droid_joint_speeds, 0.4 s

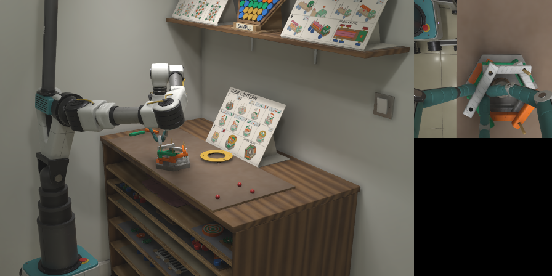R joints 112 66 -86 119 -77 102 -91, 413 -240 130, 0 0 -100, 83 -55 0, 12, tips 0 -18 200, 11 6 198, -4 6 199. Torso joints 249. Base. Camera -819 -2055 863, 60 73 -32, 77 -63 0

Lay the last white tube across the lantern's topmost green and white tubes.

[-0.01, 0.04, 0.00, 0.02, -0.01, 0.00, 0.09, 1.00, 0.000, 0.000, 0.000, 0.000, 0.000, 0.000, 0.000, 0.000, 0.000, 0.000, 0.000, 0.000, 0.000]
